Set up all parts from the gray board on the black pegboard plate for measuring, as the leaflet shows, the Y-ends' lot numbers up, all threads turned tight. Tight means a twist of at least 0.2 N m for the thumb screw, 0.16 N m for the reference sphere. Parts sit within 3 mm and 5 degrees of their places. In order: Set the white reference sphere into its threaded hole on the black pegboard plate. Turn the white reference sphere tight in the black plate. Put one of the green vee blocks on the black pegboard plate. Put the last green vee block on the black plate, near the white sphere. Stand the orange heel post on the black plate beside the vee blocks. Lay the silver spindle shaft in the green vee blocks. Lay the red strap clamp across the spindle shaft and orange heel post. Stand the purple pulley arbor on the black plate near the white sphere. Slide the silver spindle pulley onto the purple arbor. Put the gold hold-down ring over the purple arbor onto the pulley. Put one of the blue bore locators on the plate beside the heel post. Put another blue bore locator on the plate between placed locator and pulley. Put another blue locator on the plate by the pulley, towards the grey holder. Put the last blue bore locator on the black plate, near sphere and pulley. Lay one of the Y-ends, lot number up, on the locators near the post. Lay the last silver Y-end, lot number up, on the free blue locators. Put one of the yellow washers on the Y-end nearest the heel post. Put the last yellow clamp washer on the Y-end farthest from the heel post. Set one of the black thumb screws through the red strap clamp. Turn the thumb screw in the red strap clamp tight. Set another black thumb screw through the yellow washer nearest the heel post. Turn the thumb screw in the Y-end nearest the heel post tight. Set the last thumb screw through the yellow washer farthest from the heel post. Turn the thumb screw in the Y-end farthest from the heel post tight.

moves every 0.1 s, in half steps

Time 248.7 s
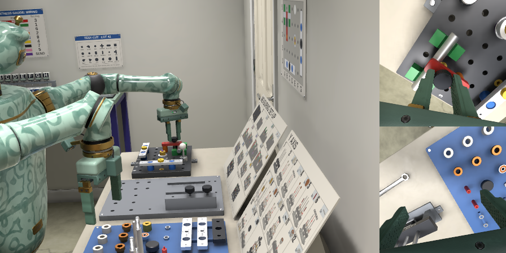C516 R442612487500600500532500595110e392563435 L474639695500600500407500463026e402579691

L499498502500588500500
L500498500500608500500
L500498500500612500500e500498500
L500498500500614500500
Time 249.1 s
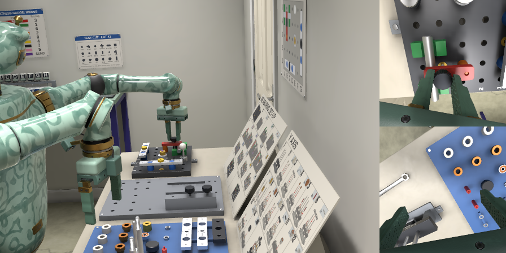C516 R442612487500600500532500595110e392563435 L474639695500600500410500543026e402579691

L500498500500614500500
L500498500500612500500
L500498500498612499500
L500498500498612499500
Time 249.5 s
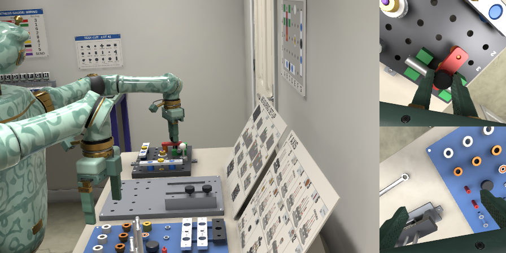C516 R442612487500600500532500595110e392563435 L474639695500600500461500592026e402580691

L500498500498612499500
L500498500500614500500e497496501
L500498500500612500500
L500498500498612499500
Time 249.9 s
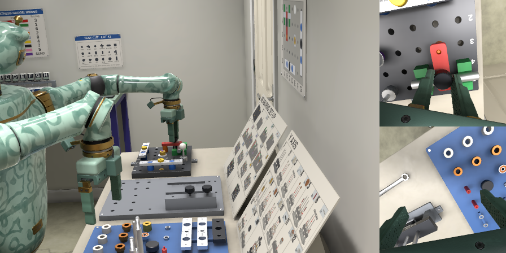C516 R442612487500600500532500595110e392563435 L474639695500600500550500586026e402580691

L500498500498614499500
L500498500500614500500
L500498500500612500500
L500498500500612500500
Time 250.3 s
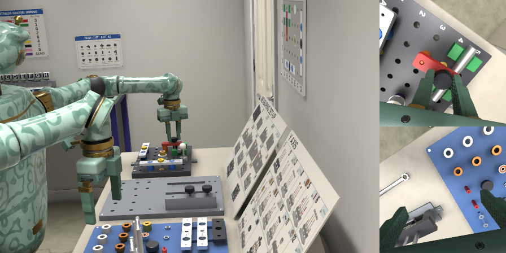C516 R442612487500600500532500595110e392563435 L474639695500600500595500531026e402581691

L498498499498614499500
L498498499498614499500
L498498499500612500500e502494501
L498498499501612498500
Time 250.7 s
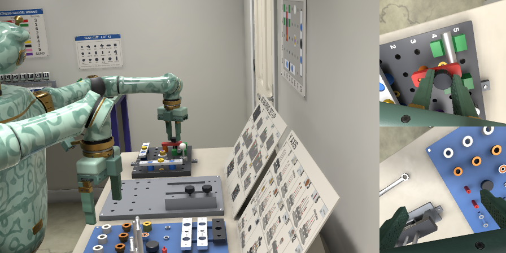C516 R442612487500600500532500595110e392563435 L474639695500600500587500451026e402581691

L498498499498612499500
L498498499498612499500
L498498499498614499500
L498498499500614500500
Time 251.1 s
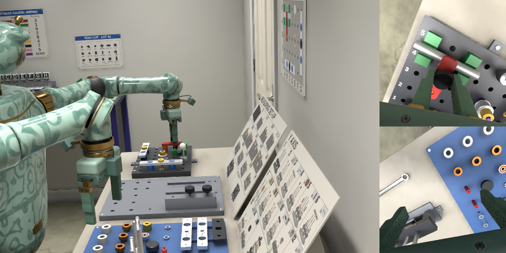C516 R442612487500600500532500595110e392563435 L474639695500600500512500401026e402582691

L498498499500606500500
L498498499498566499500
L498498499498524499511
L498498499500504500500
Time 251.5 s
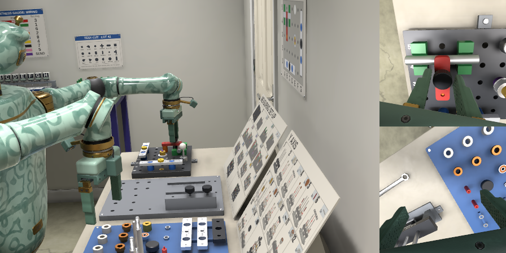C516 R442612487500600500532500595110e392563435 L474639695500600500472500404034e402583691

hold
hold
L500498500500492500500
L499498502500454500500
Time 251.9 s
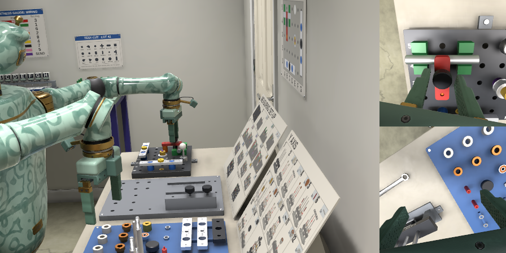C516 R442612487500600500532500595110e392563435 L474639695500600500478500402037e402583691

L499498502500412500500
L498500499500392500500
L498500499500388500500e502492501
L500500500500386500500
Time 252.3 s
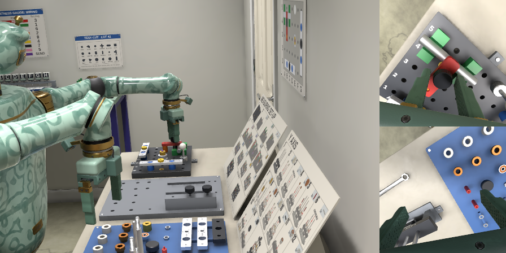C516 R442612487500600500532500595110e392563435 L474639695500600500544500410037e402582691

L500498500500386500500
L498500499500388500500
L497498501500388500500
L497498501500388500500
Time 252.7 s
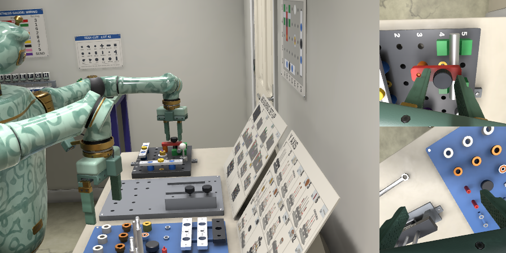C516 R442612487500600500532500595110e392563435 L474639695500600500598500482037e402582691

L500498500500386500500
L500500500499386502500
L500500500499388502500e503490499
L498500499502388501500
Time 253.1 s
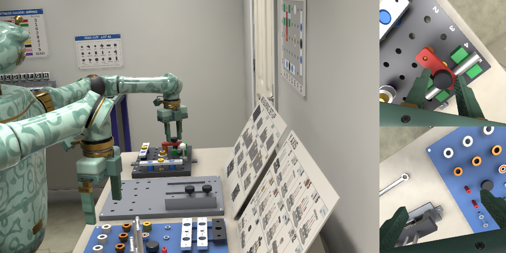C516 R442612487500600500532500595110e392563435 L474639695500600500579500561037e402581691

L498496499502388501500
L498498499500388500500
L500498500500388500500
L500500500500388500500
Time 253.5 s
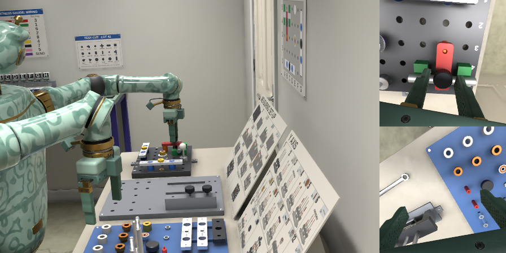C516 R442612487500600500532500595110e392563435 L474639695500600500519500598037e402580691

L500500500500388500500
L498498499500386500500
L497498501500388500500e499494502
L497498501500388500500
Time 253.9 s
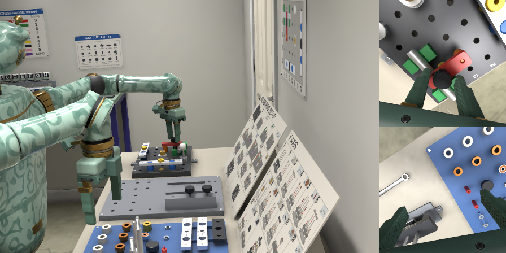C516 R442612487500600500532500595110e392563435 L474639695500600500433500574037e402580691

L500498500500388500500
L500500500500386500500
L500500500500386500500
L498498499500388500500
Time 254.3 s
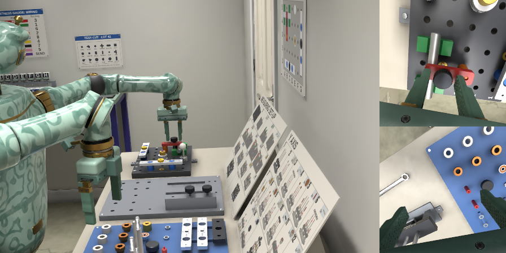C516 R442612487500600500532500595110e392563435 L474639695500600500400500500037e402579691

L498498499500396500500e500490500
L500500500500434500500
L500498500500474500500
hold
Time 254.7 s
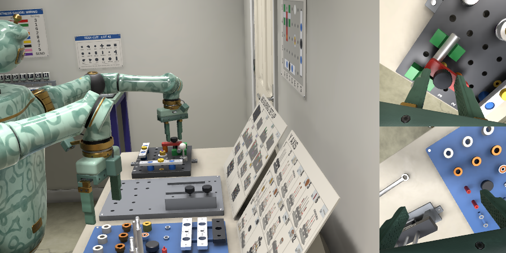C516 R442612487500600500532500595110e392563435 L474639695500600500408500461037e402578690

hold
L497500501
L497500501500502500463
hold
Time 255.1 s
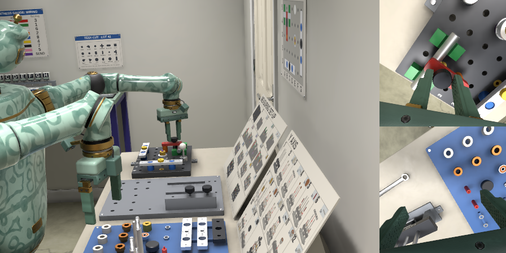C516 R442612487500600500532500595110e392563435 L474639695500600500408500461027e402578691

hold
hold
L498500499500506500500
L498500499500546500500
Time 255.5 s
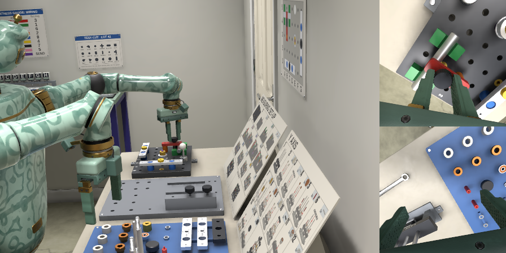C516 R442612487500600500532500595110e392563435 L474639695500600500407500463026e402578691

L498500499500588500500
L498500499500608500500
L498500499498612499500
L498500499498614499500
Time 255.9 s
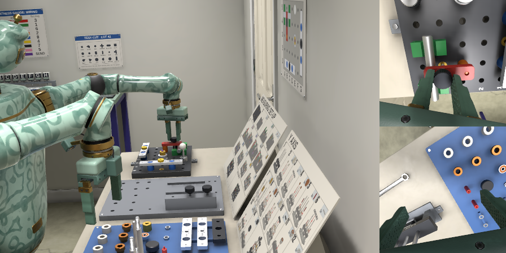C516 R442612487500600500532500595110e392563435 L474639695500600500409500542026e402579691

L498500499500614500500
L498500499500614500500
L498500499498612499500
L498500499498612499500
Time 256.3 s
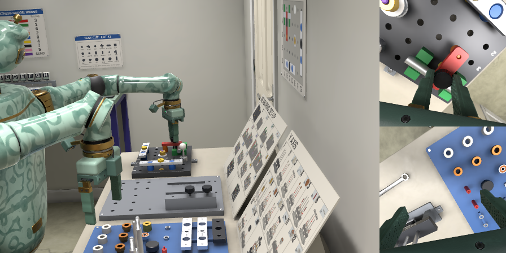C516 R442612487500600500532500595110e392563435 L474639695500600500461500592026e402580691

L498500499498612499500e499498502
L498500499500614500500
L498500499500614500500
L498500499500612500500
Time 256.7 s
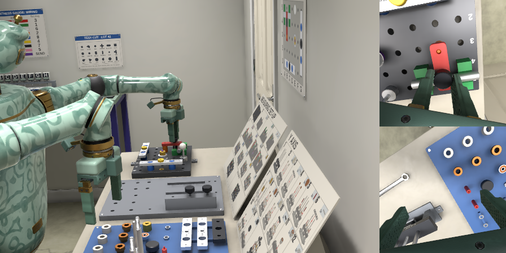C516 R442612487500600500532500595110e392563435 L474639695500600500551500586026e402580691

L498498499500612500500
L498498499500614500500
L498498499498614499500
L498498499498612499500
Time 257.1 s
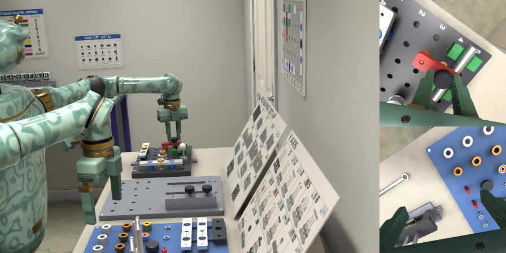C516 R442612487500600500532500595110e392563435 L474639695500600500598500521026e402582691

L498498499500612500500e499496502
L498498499500612500500
L498498499500614500500
L498498499500614500500
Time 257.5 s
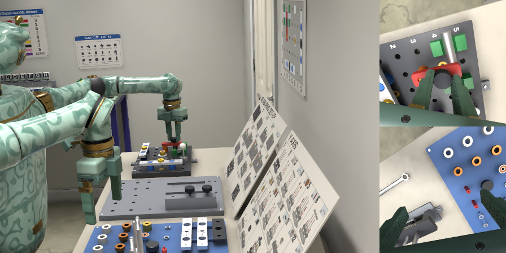C516 R442612487500600500532500595110e392563435 L474639695500600500581500442026e402582691

L498498499500614500500
L498498499498612499500
L498498499498612499500
L498498499498612499500
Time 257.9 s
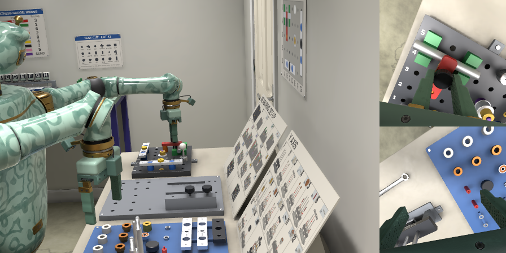C516 R442612487500600500532500595110e392563435 L474639695500600500523500403026e402583691

L498498499498606499500e502496501
L498498499498566499500
L498498499500524500511
L498498499500504500500
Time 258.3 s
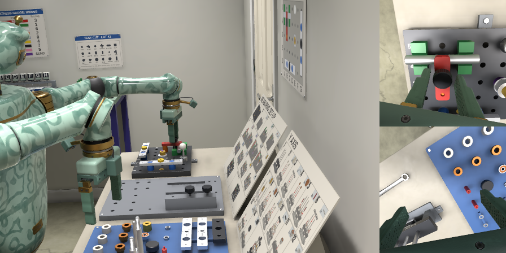C516 R442612487500600500532500595110e392563435 L474639695500600501472501404037e402582691

hold
hold
L499500502500492500500
L500500500500454500500
L500498500500412500500
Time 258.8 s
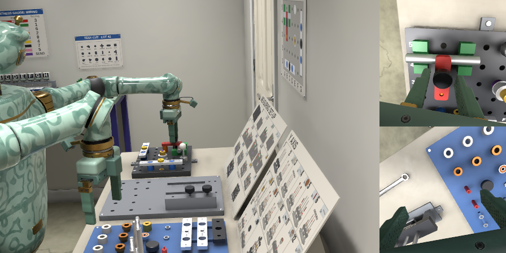C516 R442612487500600500532500595110e392563435 L474639695500600500478500402037e402582691

L500498500500392500500
L498498499500388500500
L498500499500388500500
L499500502500388500500
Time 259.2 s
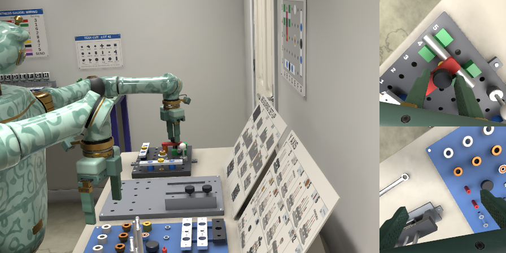C516 R442612487500600500532500595110e392563435 L474639695500600500553500415037e402582691

L499500502500386500500
L498498499500388500500e499492502
L498498499500388500500
L500498500500388500500
